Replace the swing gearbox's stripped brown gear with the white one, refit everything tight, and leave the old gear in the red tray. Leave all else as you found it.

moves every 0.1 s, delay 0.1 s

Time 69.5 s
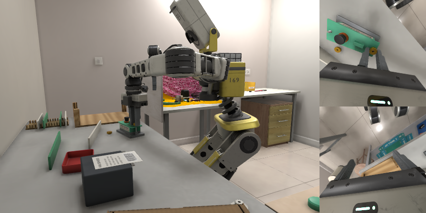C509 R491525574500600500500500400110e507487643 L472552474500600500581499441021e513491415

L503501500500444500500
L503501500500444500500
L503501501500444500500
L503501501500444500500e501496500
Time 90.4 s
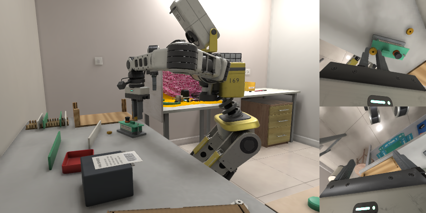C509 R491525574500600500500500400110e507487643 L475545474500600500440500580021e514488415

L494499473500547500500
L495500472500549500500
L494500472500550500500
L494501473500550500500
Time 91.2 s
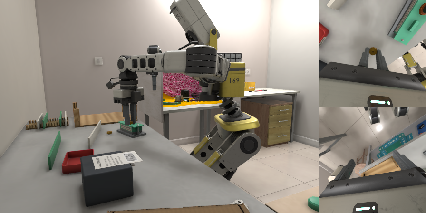C509 R491525574500600500500500400110e507487643 L470546452500600500569500573021e527491408

L498534492500510500500
L500537497
L500529500
L500518501
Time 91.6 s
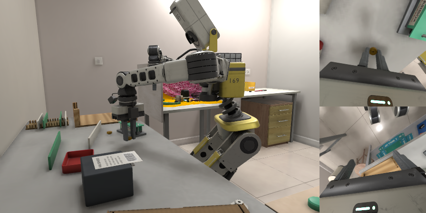C509 R491525574500600500500500400110e507487643 L469561449501600500578499563021e527495407

L500508500
hold
hold
L500500500500500500511
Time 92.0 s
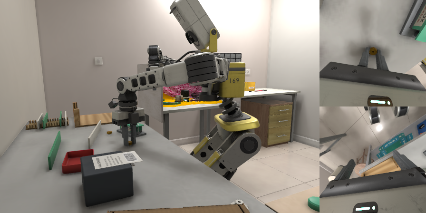C509 R491525574500600500500500400110e507487643 L469564449500600500578500563021e527496407

hold
hold
hold
L500497500
L500491500
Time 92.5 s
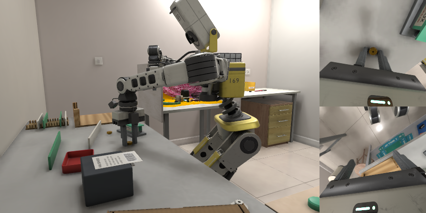C509 R491525574500600500500500400110e507487643 L469564449500600500578500563032e527496407

L500480501
L500468500
L499461506
L499462516
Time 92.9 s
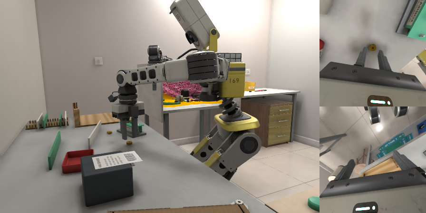C509 R491525574500600500500500400110e507487643 L469556449500600500578500563032e528494407

L499472531e481486510
L498487545e471488516
L498498553e466492520
L498501554e464492525
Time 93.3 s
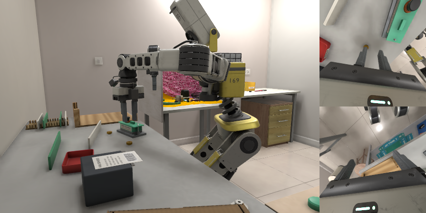C509 R491525574500600500500500400110e507487643 L469544461500600500578500563032e520489411

L498500549
L499500538
L499500524
L499500510
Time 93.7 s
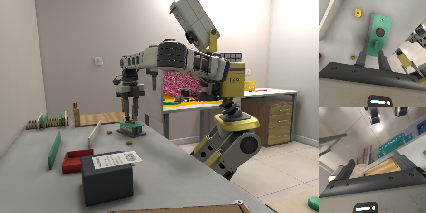C509 R491525574500600500500500400110e507487643 L468544482500600500578500563032e506486421

hold
hold
hold
hold
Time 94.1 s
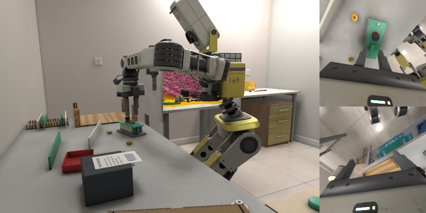C509 R491525574500600500500500400110e507487643 L468544485500600500578500563032e505486423

L501509499
L501518499
L501521499
L500519499
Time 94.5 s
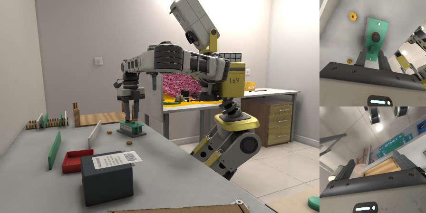C509 R491525574500600500500500400110e507487643 L468549484500600500578500563032e505488423

L500511500
L500504500
hold
L500500500500499500474
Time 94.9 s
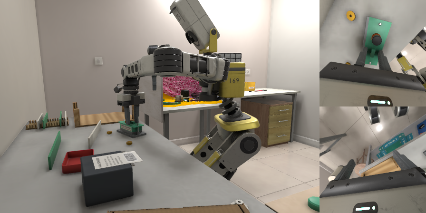C509 R491525574500600500500500400110e507487643 L468553484500600500578500563032e505490423

hold
hold
hold
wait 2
L500495500500500500504
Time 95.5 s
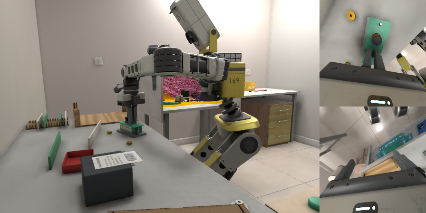C509 R491525574500600500500500400110e507487643 L468553484500600500577500564009e505490423

L500490500
L500483500
L500479500
L500479500
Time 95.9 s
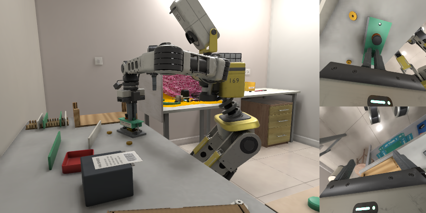C509 R491525574500600500500500400110e507487643 L468548484500600500577500564009e505489422

L500483500
L500490500
hold
hold
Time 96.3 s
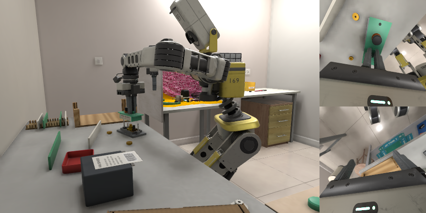C509 R491525574500600500500500400110e507487643 L468542484500600500577500564009e505486422

L507501490
L514500478e520500483
L522500466e534501473
L527500459
